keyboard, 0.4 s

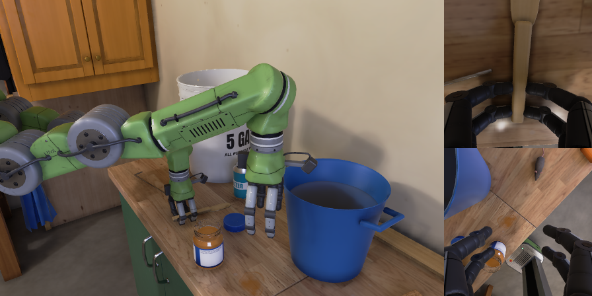R 72 399 566, 0 100 0, -29 0 -96, 74, tips 18 -45 146, 18 45 146, -18 45 146, -18 -45 146. L -144 637 900, 0 100 0, 45 0 -90, 13, tips 18 16 130, 18 -13 130, -18 -14 130, -18 15 130. Camera 634, -1 40 92, 100 3 0

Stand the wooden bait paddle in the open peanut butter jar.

L> d1 r23 s1 q1 l1 x13
